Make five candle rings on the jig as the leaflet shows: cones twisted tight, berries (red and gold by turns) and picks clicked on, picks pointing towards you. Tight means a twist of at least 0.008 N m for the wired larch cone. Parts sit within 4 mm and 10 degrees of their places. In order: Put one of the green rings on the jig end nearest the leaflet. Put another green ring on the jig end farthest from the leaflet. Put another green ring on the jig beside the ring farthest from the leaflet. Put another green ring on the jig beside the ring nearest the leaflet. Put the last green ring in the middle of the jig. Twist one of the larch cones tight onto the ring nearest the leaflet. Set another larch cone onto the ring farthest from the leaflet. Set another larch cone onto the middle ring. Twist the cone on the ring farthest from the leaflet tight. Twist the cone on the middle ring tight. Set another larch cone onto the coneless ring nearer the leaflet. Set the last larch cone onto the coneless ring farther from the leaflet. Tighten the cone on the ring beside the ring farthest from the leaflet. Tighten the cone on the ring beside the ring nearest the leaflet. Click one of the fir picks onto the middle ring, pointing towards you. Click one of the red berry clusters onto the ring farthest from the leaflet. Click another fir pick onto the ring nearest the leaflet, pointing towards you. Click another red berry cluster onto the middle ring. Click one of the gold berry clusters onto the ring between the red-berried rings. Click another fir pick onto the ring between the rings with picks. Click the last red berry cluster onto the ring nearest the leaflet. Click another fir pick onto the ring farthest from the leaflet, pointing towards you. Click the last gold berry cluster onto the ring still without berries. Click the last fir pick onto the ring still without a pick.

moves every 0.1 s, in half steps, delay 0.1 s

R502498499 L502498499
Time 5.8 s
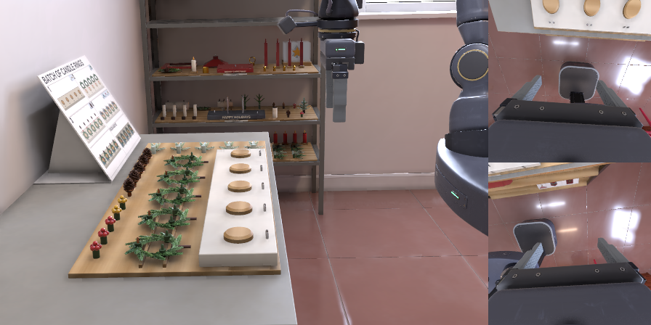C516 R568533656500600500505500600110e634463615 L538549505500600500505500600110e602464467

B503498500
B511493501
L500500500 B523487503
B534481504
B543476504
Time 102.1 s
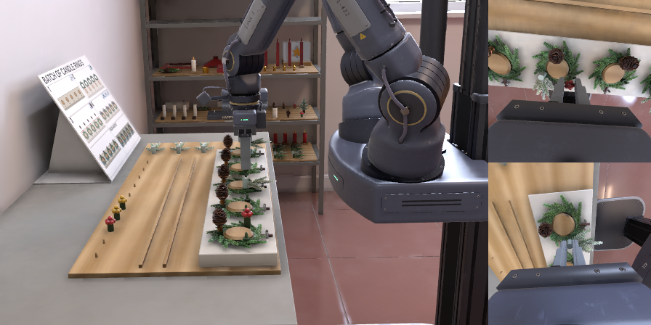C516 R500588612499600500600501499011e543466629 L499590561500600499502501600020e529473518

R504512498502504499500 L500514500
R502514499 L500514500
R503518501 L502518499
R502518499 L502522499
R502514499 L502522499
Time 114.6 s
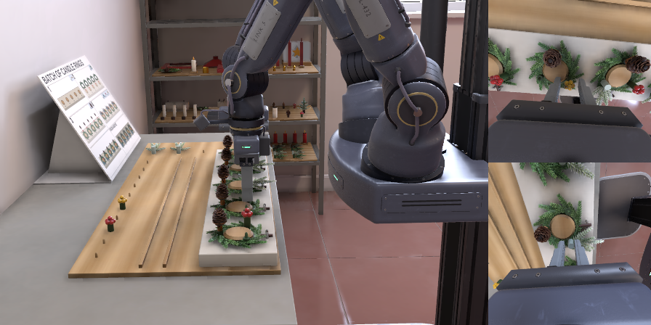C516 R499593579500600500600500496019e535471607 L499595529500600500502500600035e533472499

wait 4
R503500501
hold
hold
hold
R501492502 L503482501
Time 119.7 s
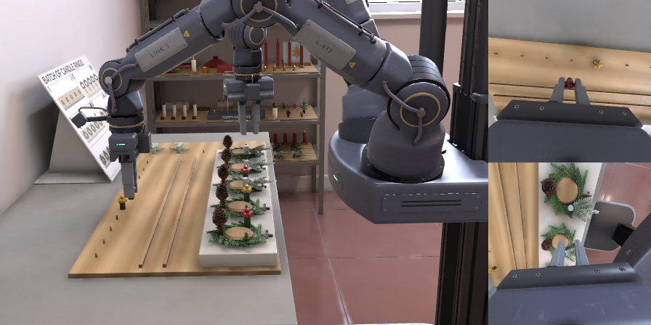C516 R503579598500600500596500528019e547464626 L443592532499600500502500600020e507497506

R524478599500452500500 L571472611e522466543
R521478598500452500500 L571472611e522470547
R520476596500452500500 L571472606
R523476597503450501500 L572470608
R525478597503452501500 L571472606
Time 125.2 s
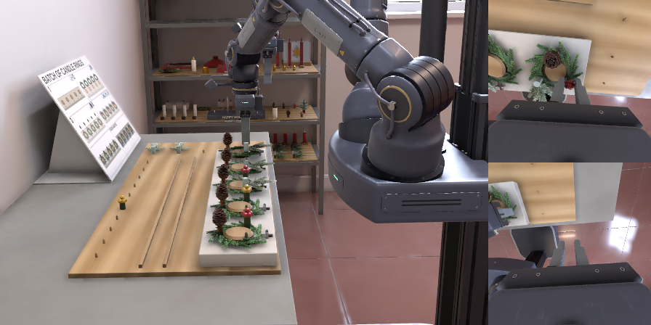C516 R518562674500600500502500600019e580463647 L501593627500600500502500600020e525494563

hold
L501502497
hold
L503500497
hold
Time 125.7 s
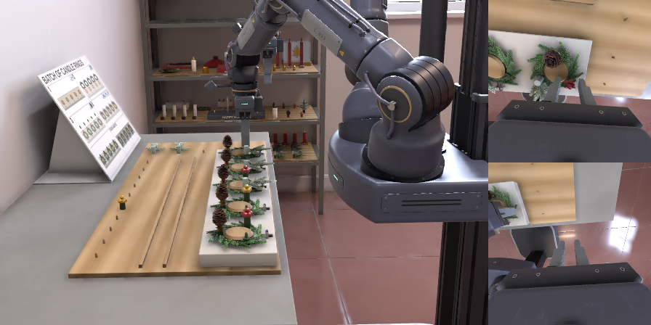C516 R518562674500600500502500600019e580463647 L501594626500600500502500600035e524495563

L502498499
hold
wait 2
R493502494500500500511 L502480499
R483506492 L501460497500500500503
R471512489 L499442494
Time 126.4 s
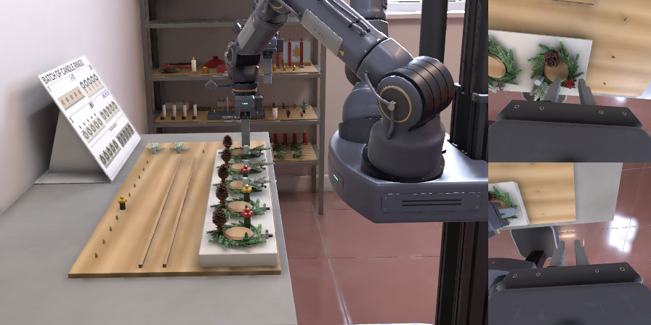C516 R517562674500600500502500600019e579463647 L501593626500600500502500600035e525494563

R460518485 L492434488
R447526480 L474446468
R436530476 L454466444
R426534472 L434488418
R423536471 L422504402
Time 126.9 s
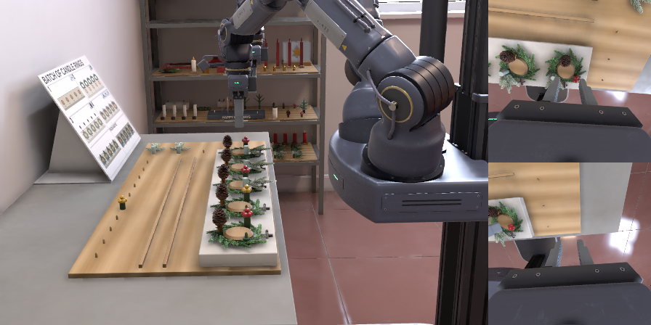C516 R505568669500600500502500600030e565464648 L495579620500600500502500600038e525487555

R419538471 L412512391
R421536472 L413516392
R421536472 L414516394e462512436
R420538470 L412516391e462518436
R419538471 L411516391e466522441
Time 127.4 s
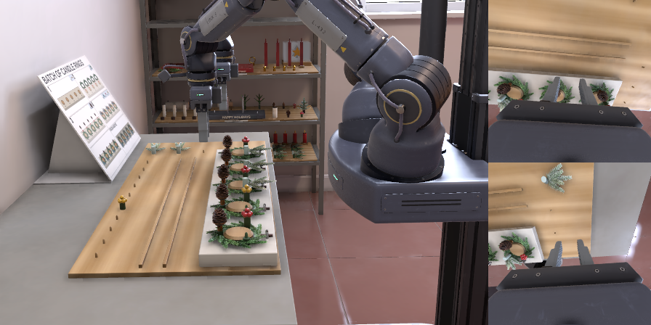C516 R484578662501600500502500600030e543471646 L473583593500600500502500600038e516487538

R422536474 L413516392e467526447
R424536473 L413516392e468530449
R429534475 L414516394e467536451
R440530479 L418516397e467542458
R448526482 L422516402e470546463
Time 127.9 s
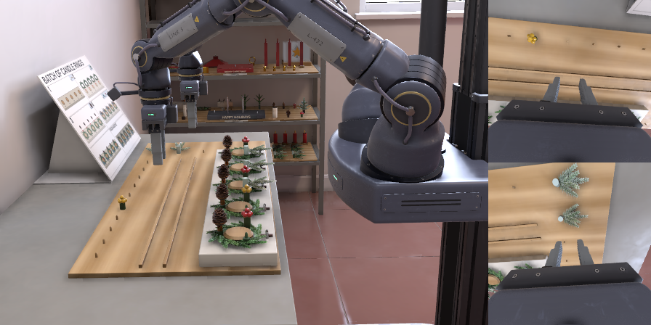C516 R462589655501600500502500600030e524482642 L450587564500600500502500600038e507494523

R465526485 L437518421e472546473
R475524489 L451524437e476544480
R487520495 L470526463e481536491
R497514499 L489524485
R503506501 L499514498
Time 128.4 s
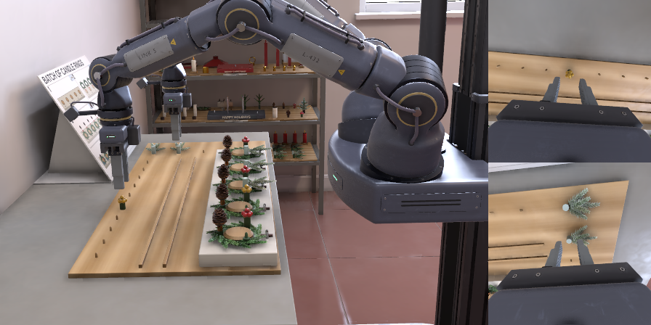C516 R453596652500600500502500600030e515490640 L434593544501600500502500600038e501505516

L502504499
R502498499
hold
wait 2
R505508496 L503512501
R506518495 L503528503498500501500
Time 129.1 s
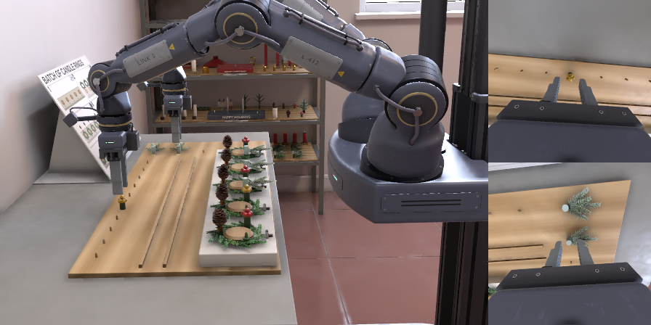C516 R453597652500600500502500600030e515491640 L434595544500600500502500600038e500506516

R505524496 L504536500
R504522498500500500478 L503534501500500500473
R502516499 L502524499
R502506499 L502510499
R502500499 L502500499
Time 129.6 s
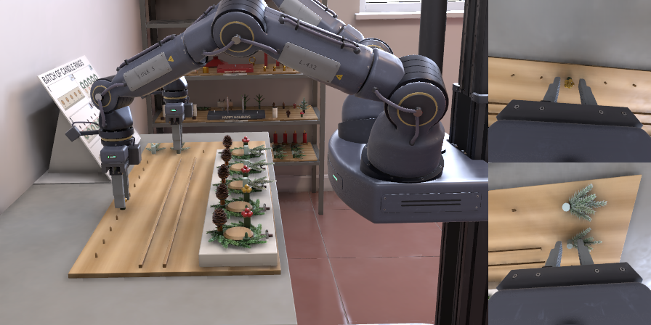C516 R454602651500600500502500600029e513493640 L434603545500600500502500600029e499510517

hold
hold
hold
R502500499501500502497
R502500499501500502497
R502500499500500500497
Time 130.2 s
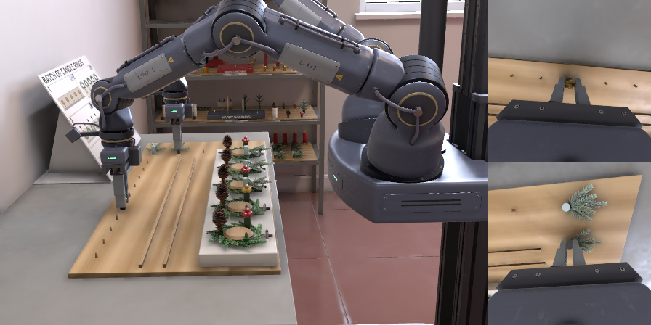C516 R454603651499600500502500600011e513493640 L434604545500600500502500600020e499510517

R502500499500500500497
R502490499500500500497 L502494499
R502474499500500500497 L502482499
R503450497 L506468493
R506430489500502500497 L511460486
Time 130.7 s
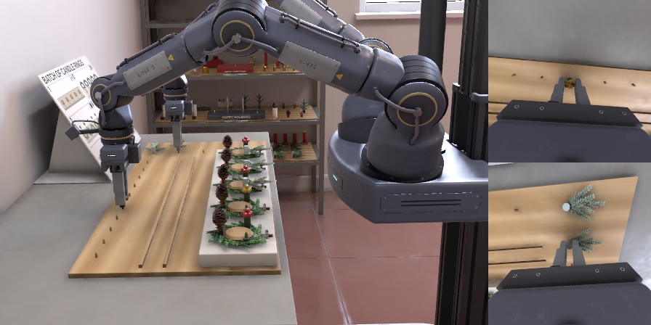C516 R454599651500600500502500600011e514492640 L434601545500600500502500600020e499509517

R509420467500508500497 L522462470
R515428438500518500497 L533468452
R523440406500524500497 L542472432
R530458387502530499497 L549474420
R532474378502534499500 L556474415
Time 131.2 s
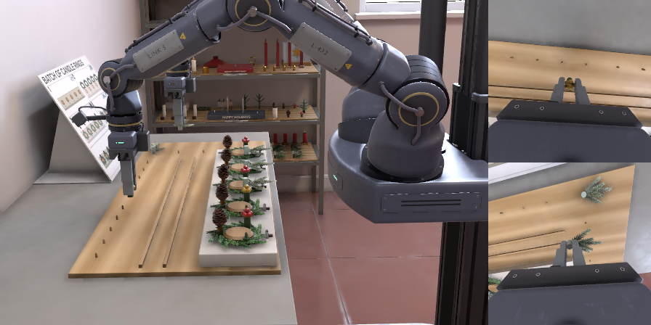C516 R458582636500600500516500599011e523480633 L441593533500600500502500600020e505498509

R533486370500534500500 L557474412
R533492370498534501500 L556474415
R534496372498534501497 L556474415
R533498375500534500497 L556474415
R535500370499536498497 L558474412e558470449
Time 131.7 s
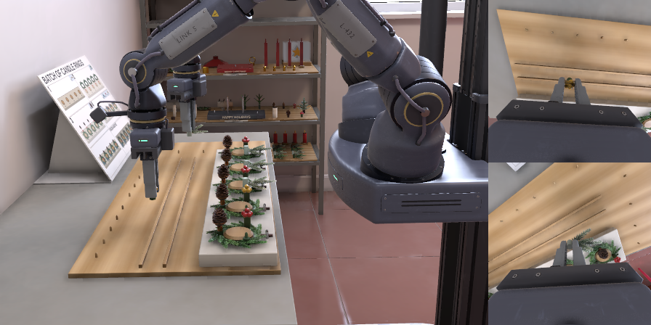C516 R467579602499600501546500589011e529474616 L456586510500600500502500600020e519486494

R533500370500536500500 L557474414e560472453
R532498373498536501497 L556474415
R533498370498536501497e520508414 L557474414
R534498372500534500497 L557474414
R532498373500534500500 L556474415
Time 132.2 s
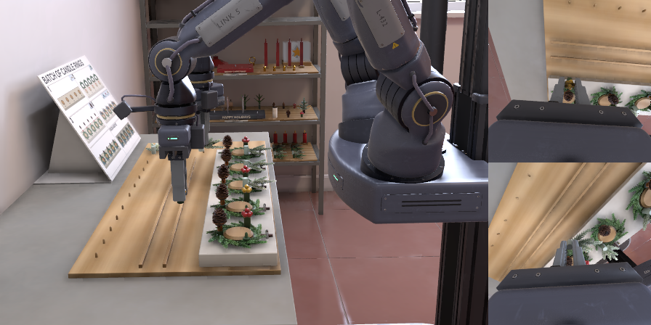C516 R476579567500600501572499569011e534474595 L472580487500600500502500600020e535478483

R533500370498536501500 L557474414
R533500375498534501500 L556474417
R533498375498534501500 L556474417
R532498373498534501500 L556474417
R532498373498536501500 L556474415
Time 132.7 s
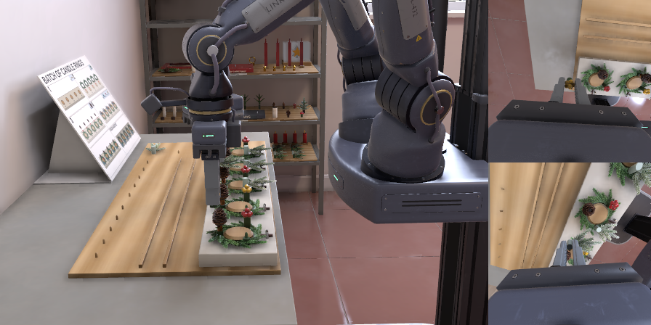C516 R484579533500600501590500543011e540481573 L487573464500600500502500600020e550472479

R533498370500536500500 L557472414
R533498370500536500500 L557472414
R535500374498534501500 L557474414
R533500379498534501500 L556474415
R528500393498530501500 L552476421
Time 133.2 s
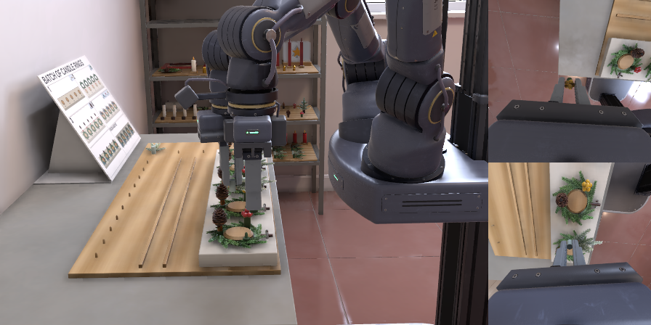C516 R493579499500600502599500513011e545497555 L502567441500600500502500600020e560470478

R522502413498524501500 L546478433
R515516441498516501500 L540482444
R509536472497508499500 L533484456
R504544489497504499500 L524488467
R502534499 L516492477
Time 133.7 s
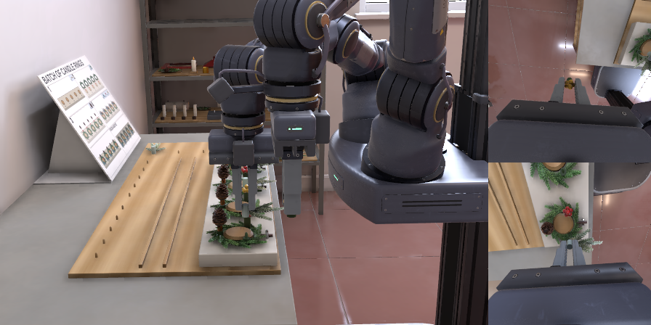C516 R498584482501600501600500496011e542518546 L512562425500600500502500600020e563470476

R501522502498500501497 L509494487
R501508502500500500497
hold
R502498504
hold
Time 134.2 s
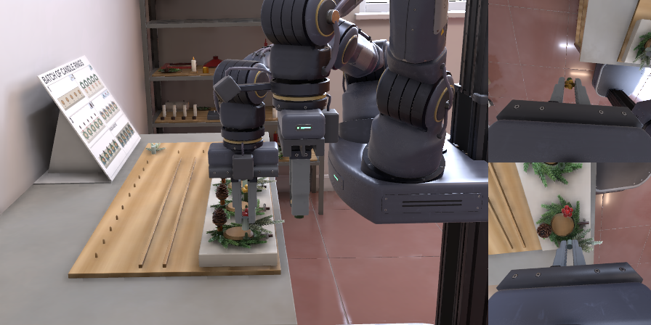C516 R498589481501600501600499496011e542521545 L514561423500600500502500600020e563470476

R503498503499500503497
R501498502501500502497
R501498502500500500497
hold
hold
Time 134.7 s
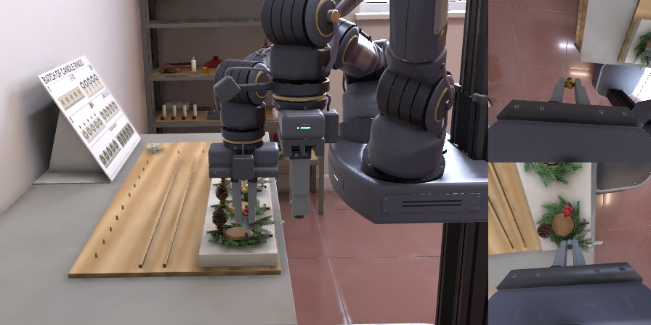C516 R497589481500600501600500496011e542521545 L514561423500600500502500600020e563470476

hold
R503498503500498500497
R503498503500500500497
R503498505500500500497 L503498503
R503498507500500500497 L503498505
R503498505500500500497
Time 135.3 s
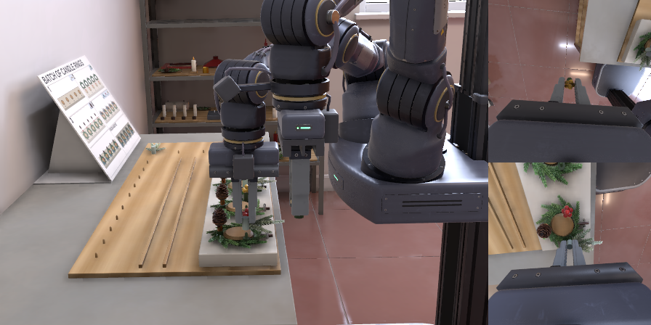C516 R498589481500600501600500496011e542520545 L514561423500600500502500600020e563470476

R503498503500500500497
R503498503500500500497
R503498503498500501497
R503498503498500501497
R503502501500500500497
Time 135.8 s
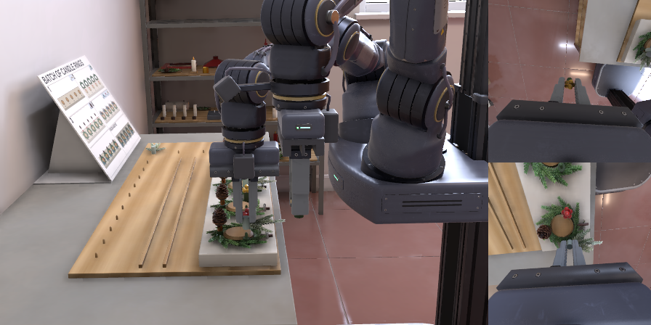C516 R498589482500600501600500496011e543519545 L514561423500600500502500600020e563470476

R502508499501500502497
R501512502499500503497
R503514503498500501497
R503514501
R501516502500500500497
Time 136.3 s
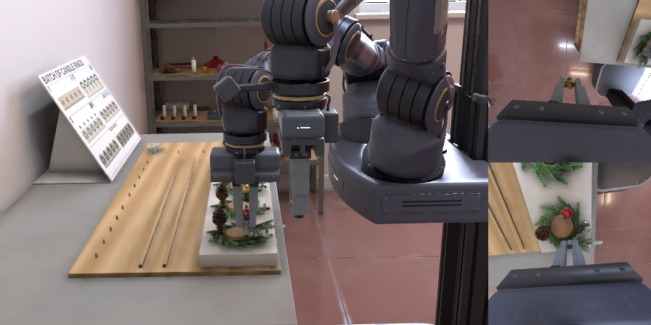C516 R498591482500600500600500496011e543519545 L514561423500600500502500600020e563470476

R501514502
R502514504
hold
R502510504
R502504504
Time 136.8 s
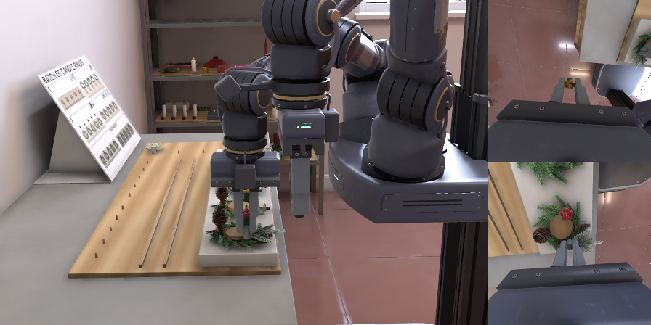C516 R498593481499600500600501496011e543520545 L514561423500600500502500600020e563470476

R502498504
R502492504500500500497
R502490504500500500497
R503492503500500500497
R503496503500500500497
R503496501500500500497
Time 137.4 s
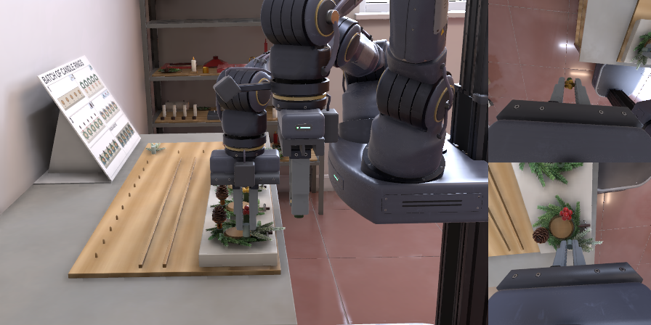C516 R498592482500600500600500496011e543520545 L514561423500600500502500600020e563470476

R501498502500500500497
hold
R502498504500500500497
R503498503500500500497
R503498503500500500497
R503498501500500500497
hold
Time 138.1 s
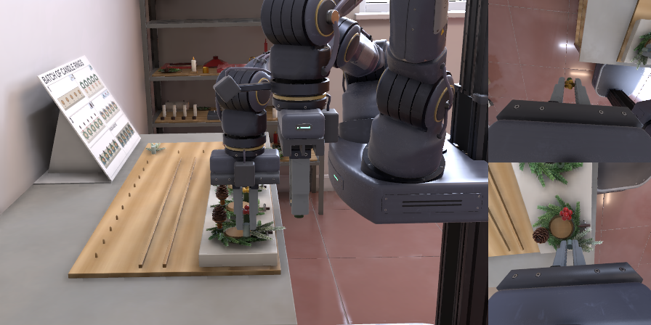C516 R498592482500600500600500496011e543520545 L514561423500600500502500600020e563470476

hold
R502504504
R502506504500500500510
R502506504500500500508
hold
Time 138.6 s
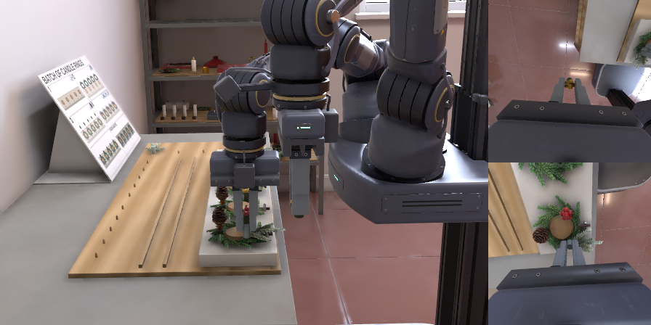C516 R498593482500600501600500496011e542520545 L514561423500600500502500600020e563470476

hold
R503500501
hold
hold
hold
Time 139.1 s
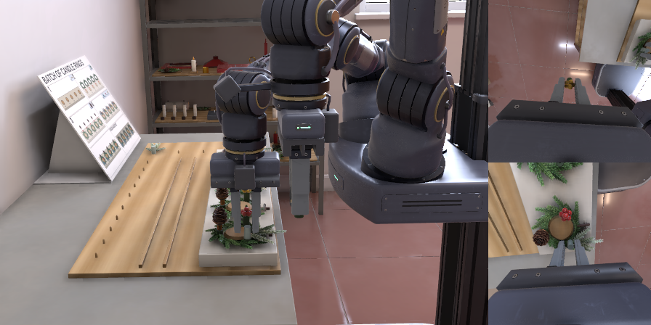C516 R498593481500600501600500496019e542521545 L514561423500600500502500600020e563470476

hold
R502480504 L501500517
R502460504498500501511 L501502535
R500440509498498501500 L498502558
R498434519501494502500 L496504579
R486444546501488502500 L496508601
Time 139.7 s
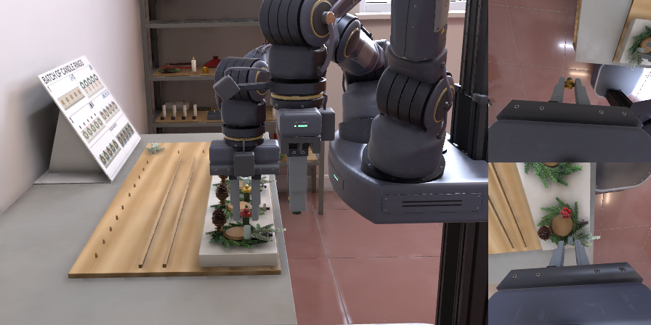C516 R498586482500600500600500497027e543517546 L513562430500600500502500600020e565469478

R476464577500480500500 L495510614
R466482608500472500500 L493512624
R462498623500468500500e497424552 L492512622
R457508632500466500500e489434558 L493512624
R454512635500466500500e477446561 L494512626
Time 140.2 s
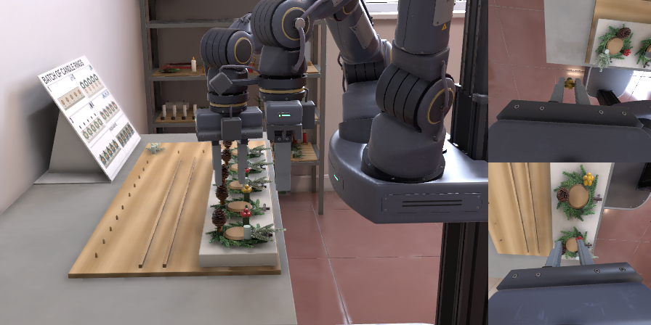C516 R490578503500600500599500517030e544496556 L511565459500600499502501600020e572464486

R456512635500464500500 L494512626
R456512635502464499500 L494514626
R458512634502464499500 L493512624
R456512635501464502500 L494512626
R456510630501466502500 L494512622
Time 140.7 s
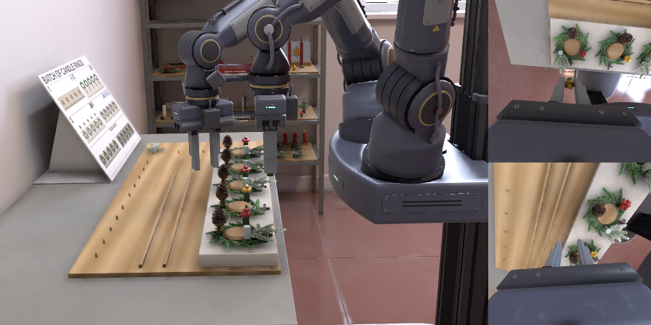C516 R477582538500600500588500547030e536484574 L508569492500600499502501600020e571464487

R456510630500466500500 L494514622
R458512629500466500500 L492512622
R456512630500466500500 L493512624e421516510
R455512633503464501500 L494512626e414518520
R456512630503464501500 L492512622e413518536
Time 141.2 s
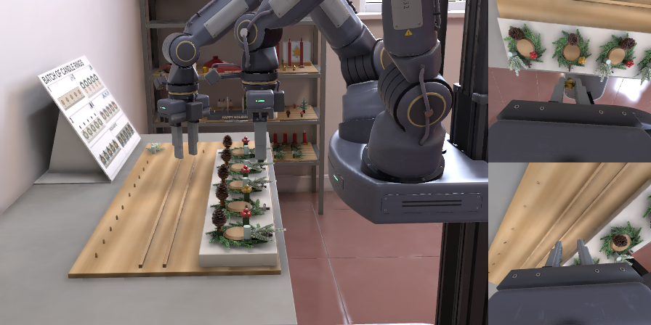C516 R465585573500600499569501572030e525481595 L506573524500600499502501600020e555467487

R458512629500466500500 L494512622e415518550
R456512630500466500500 L494512622e418522562
R456512630500466500500 L494514622
R456510630501466502500 L492514622
R457512632501464502500 L493512624
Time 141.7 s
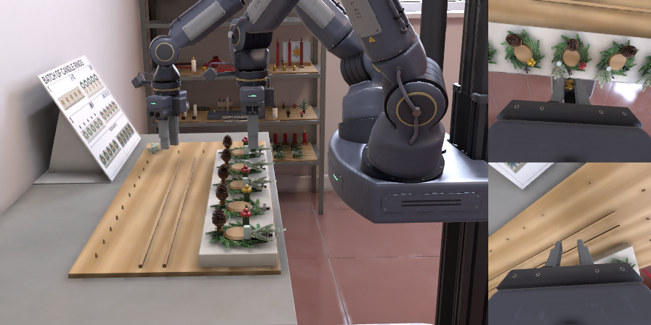C516 R452589607500600500543500591030e516485615 L503577557500600499502501600020e533472501

R458512625500464500500 L494514617
R458512625500466500500 L494520611
R460510619501468502500 L495526599501500502500e462540581
R468512598501474502500 L497532574
R475514575500480500500 L498538547
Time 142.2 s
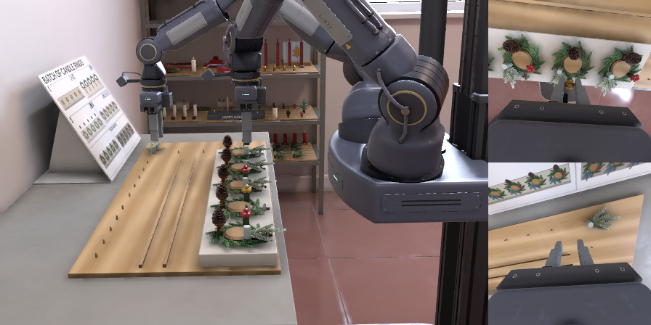C516 R440592641500600499512501599030e509496634 L501582588500600499502501600020e520481525

R485518544500486500500 L499534522
R495522518 L501524506
R498512501 L502512499
hold
hold
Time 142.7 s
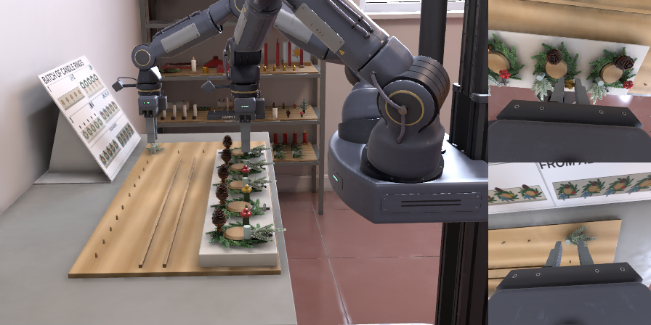C516 R436597653500600499502501600030e506504640 L500590595500600499502501600020e516486533

hold
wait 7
R502498495 L502498495
R501498493
L500500496
hold
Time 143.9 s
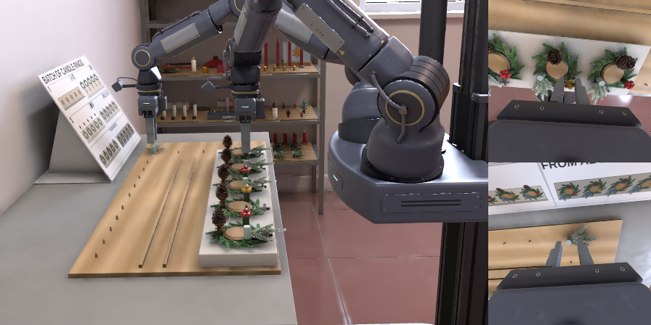C516 R436597652500600499502501600030e506504640 L500590594500600499502501600020e516486533

hold
R503506497503500501500 L504504498
R505516496 L505508497
R504522494 L504512498
R503520497 L502514499
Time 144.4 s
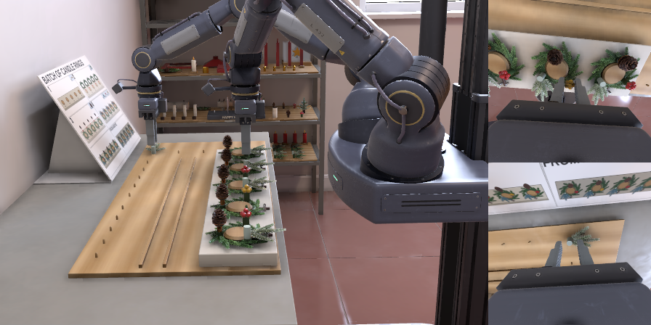C516 R436599651499600500502500600030e505505639 L500591594500600499502501600020e516486533

R502514499 L501518497
R502504499 L501520497
L501522497
L501526497
L501526497
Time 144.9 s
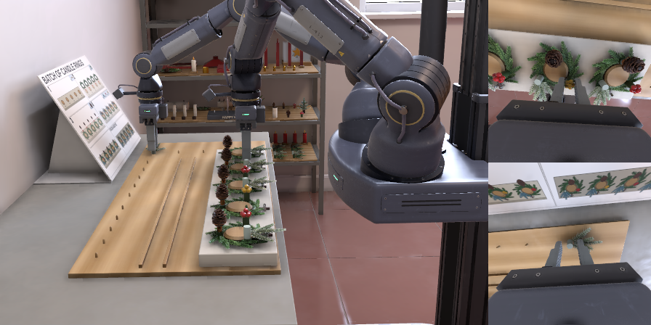C516 R436602651499600500502500600030e505506639 L500594594500600499502501600020e515487534

L500522496
L500510496
L502498495
L502492495
R504496498500500500478 L501488497
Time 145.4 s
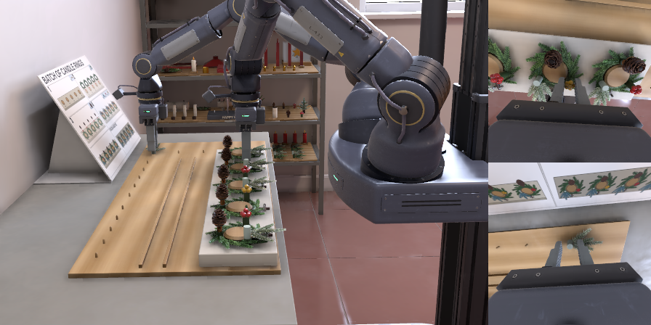C516 R436602651499600500502500600030e505506639 L500595594500600500502500600020e515488534

R504498498 L502490499500500500500
L502494499
R501502497
hold
hold
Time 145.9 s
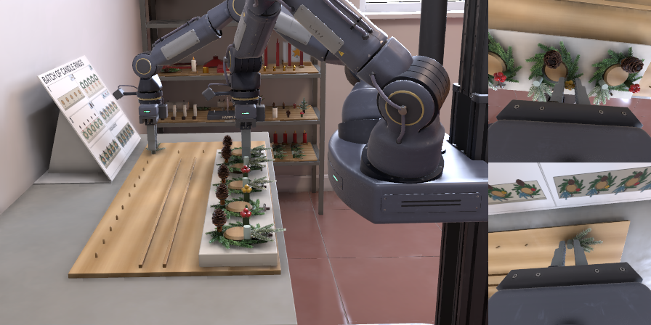C516 R436603651500600500502500600011e505506639 L500593594500600499502501600020e516487534

hold
R502498499500500500497 L501504497
R502498499500500500497 L501508497500500500515
R502500499500500500497 L502506499
R502500499500500500497 L502504499
hold
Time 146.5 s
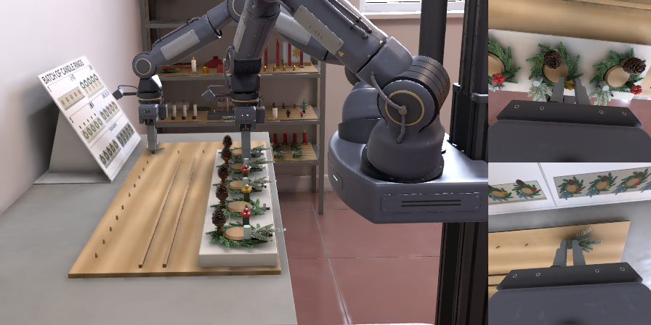C516 R436603651500600500502500600011e505506639 L500594594500600499502501600025e515487534

R502498499500500500497
R502498499500500500497
R502498499500500500497
R502500499500500500497
R501500497500500500497
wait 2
R501482497 L501486497
R503462497 L501470497
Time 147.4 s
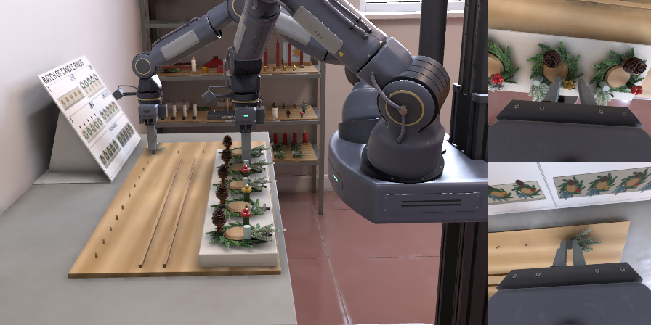C516 R436602651500600500502500600011e504507639 L500595594500600499502501600035e515487535

R509438485501504502497 L502450499
R517426466500510500500 L503440497e511480475
R528426437500520500500 L504446480
R540434409502530499500 L506458460
R549452392502536499500 L509472432
